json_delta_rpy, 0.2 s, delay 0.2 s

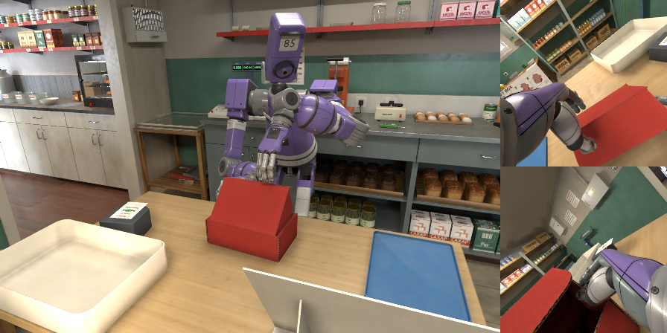R 610 -51 115, 98 19 -11, 20 -97 11, 0, tips 15 37 124, 20 52 125, 4 51 126, -12 57 121. L 627 102 222, -5 0 -100, -99 13 5, 63, tips 15 -8 124, 21 -86 126, 4 -86 125, -13 -86 121. Base. Camera 1509 365 580, -88 -32 -34, -33 94 -3

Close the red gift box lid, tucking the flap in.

{"left": {"position": {"x": -2.6, "y": -12.5, "z": -5.0}, "grip": 0.66}}
